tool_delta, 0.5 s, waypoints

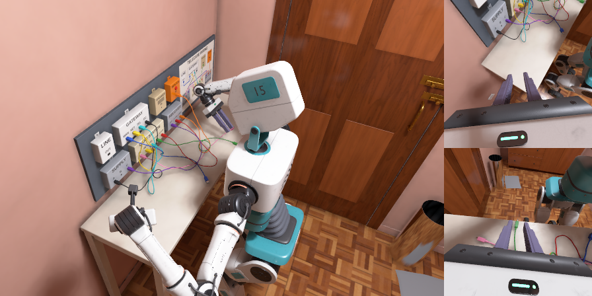R 101 1021 1331, 64 69 -33, -46 0 -89, 31. L -233 883 619, -15 81 57, 97 0 25, 31. Base. Camera 1117, 4 66 75, 100 -6 0

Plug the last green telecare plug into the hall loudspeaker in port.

R499498550495500505500 L500500500 B500500500
